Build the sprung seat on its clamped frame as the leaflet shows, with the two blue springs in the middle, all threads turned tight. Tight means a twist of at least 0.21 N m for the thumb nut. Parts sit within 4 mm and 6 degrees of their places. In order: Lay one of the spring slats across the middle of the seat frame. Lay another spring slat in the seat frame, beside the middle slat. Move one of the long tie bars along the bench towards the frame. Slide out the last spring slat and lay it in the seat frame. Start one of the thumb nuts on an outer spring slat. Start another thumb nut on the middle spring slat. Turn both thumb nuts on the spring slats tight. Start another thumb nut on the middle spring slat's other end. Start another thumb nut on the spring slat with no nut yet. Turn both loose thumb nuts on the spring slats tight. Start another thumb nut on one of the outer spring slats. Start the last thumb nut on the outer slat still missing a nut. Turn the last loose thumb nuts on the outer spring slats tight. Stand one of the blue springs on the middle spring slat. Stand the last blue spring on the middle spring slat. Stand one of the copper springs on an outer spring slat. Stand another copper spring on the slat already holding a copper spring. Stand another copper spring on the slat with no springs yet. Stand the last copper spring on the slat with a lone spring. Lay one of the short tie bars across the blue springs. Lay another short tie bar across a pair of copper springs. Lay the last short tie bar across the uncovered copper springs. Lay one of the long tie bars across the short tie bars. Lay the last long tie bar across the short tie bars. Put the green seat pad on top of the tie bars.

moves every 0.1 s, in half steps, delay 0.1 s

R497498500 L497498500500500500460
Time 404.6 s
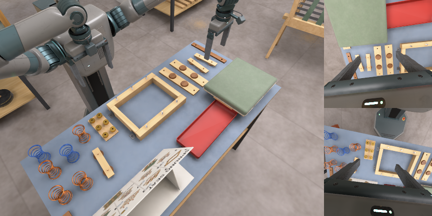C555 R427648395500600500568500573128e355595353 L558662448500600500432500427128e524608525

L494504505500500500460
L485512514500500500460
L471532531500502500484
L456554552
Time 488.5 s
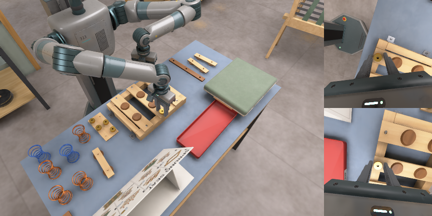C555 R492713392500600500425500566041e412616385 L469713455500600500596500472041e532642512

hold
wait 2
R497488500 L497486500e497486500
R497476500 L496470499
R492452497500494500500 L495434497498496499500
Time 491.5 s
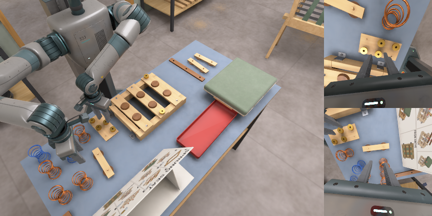C555 R415683323500600500538500408041e337626355 L418716385500600500408500538041e466618449

hold
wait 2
R501496506 L502498504
R503496507
hold
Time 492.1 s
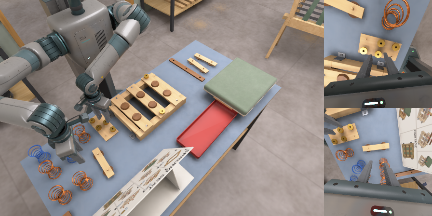C555 R415683323500600500538500407041e337626355 L418716385500600500408500538041e466618449

hold
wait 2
L500508503
L499520504
L499536504
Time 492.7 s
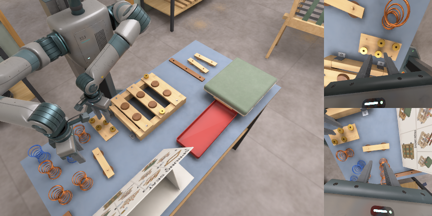C555 R415683323500600500538500407041e337626355 L419716385500600500408500538041e466619449

L499544504
L500542503e509544484
L500532503e512544486
L500520503e510534490
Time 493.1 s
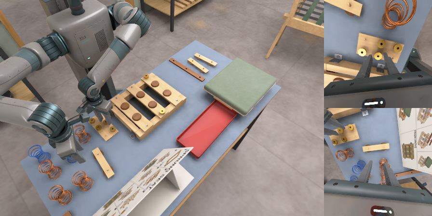C555 R415683323500600500538500407041e337626355 L418723385500600500408500538041e467624447

L500508503500500500473e505522493
hold
hold
hold
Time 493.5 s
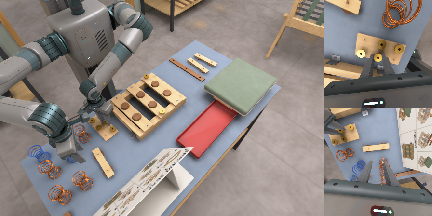C555 R415683323500600500538500407041e337626355 L419725385500600500408500538027e468626447

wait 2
L499496502
L499484502
R501498506 L499468504
R498500516 L503446507500496500500
R494502533 L506430512500490500500
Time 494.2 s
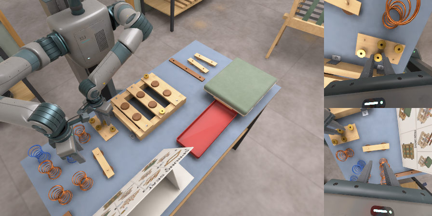C555 R415683323500600500538500407041e337626355 L418723385500600500408500538027e468624448

R485506563 L516408529500472500500e513438534
R478512594 L527392548500450500500e520414551
R470518626 L543384574500422500500e530390575
R465524647e443504509 L557386596500398500500e538382595
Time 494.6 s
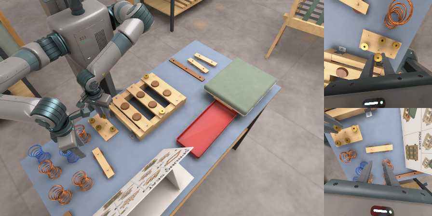C555 R413684332500600499538500407041e330627356 L421709389500600500402500522027e471611455

R463530657e445504508 L567398616502378501500e538376613
R463536660 L575410626502364501500e535378625
R463546660 L578426633502356501500e524380632
R464556656 L581442635502352501500e512390636
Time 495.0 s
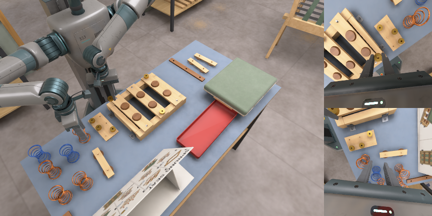C555 R407689356500600499538499408041e322627357 L432693406500600499409500458027e477590475

R464572648 L579462631502356501500e515412628
R468588636 L575484623502364501500e534446612
R473600611 L563516608502382501500e543476582
R480604584 L553548588502406501500e548504546
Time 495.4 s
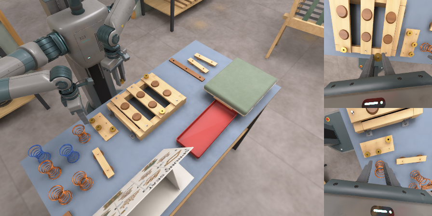C555 R402701379500600498538499407041e321630357 L444687426500600499465499406027e481579494

R488588555 L536580560503436500500e541524504
R493566531 L519598535503462500500
R496536517 L507590517
R497516508 L501570508
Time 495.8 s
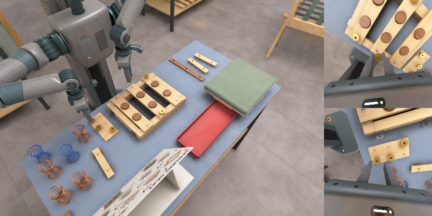C555 R400715387500600499538500407041e323634355 L449699435500600500500500400027e486583493

L501540506
hold
hold
hold
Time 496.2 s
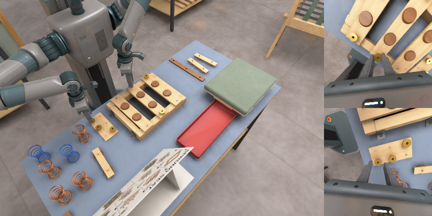C555 R400716388500600500538500407041e323635355 L450706436500600501501501400027e486584490

hold
L499498502
hold
L498498503
R499498502
hold
L499498502
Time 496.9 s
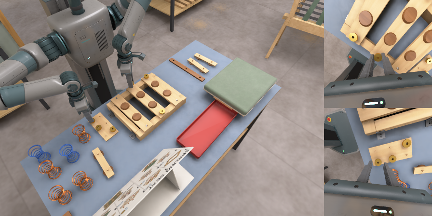C555 R399716388500600500538500407041e323635355 L449707436500600501501501400027e485584490

hold
hold
R500508503
R500520503
R499536502
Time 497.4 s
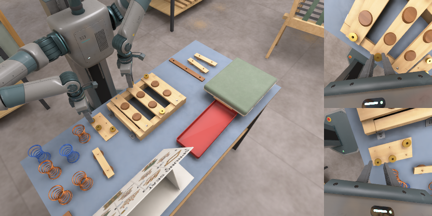C555 R399717388500600500538500407041e323635355 L449707436500600501501501400027e485584490

R499544502
R499540502
R500532503
R500518503
